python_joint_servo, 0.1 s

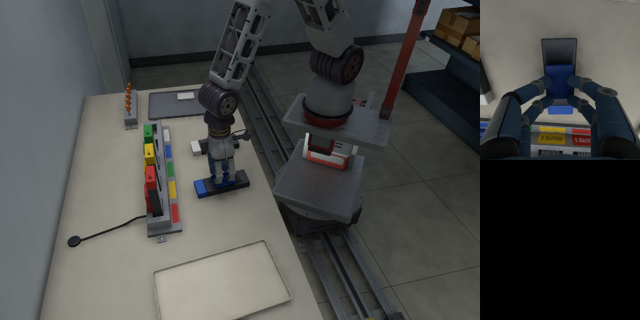R joints 26 30 122 -1 28 -70, 703 -205 54, 0 -1 -100, 72 70 0, 23, tips 18 -20 147, 18 19 147, -18 19 146, -18 -19 147. Torso joints 389. Base. Camera 1335 142 744, -68 -31 -66, -42 91 0
arm.servo_j([0.457, 0.522, 2.122, -0.011, 0.496, -1.217])
arm.gripper.move(0.023)
arm.move_thumb(0.018, -0.020, 0.147)
arm.move_index(0.018, 0.019, 0.147)
arm.move_middle(-0.018, 0.019, 0.146)
arm.move_ring(-0.018, -0.019, 0.147)
torso.move(0.389)
base.move(0.000, 0.000, 0.000)

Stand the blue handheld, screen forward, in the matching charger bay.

arm.servo_j([0.476, 0.555, 2.055, -0.011, 0.530, -1.237])
arm.gripper.move(0.042)
arm.move_thumb(0.018, -0.030, 0.147)
arm.move_index(0.018, 0.030, 0.147)
arm.move_middle(-0.018, 0.030, 0.146)
arm.move_ring(-0.018, -0.030, 0.147)
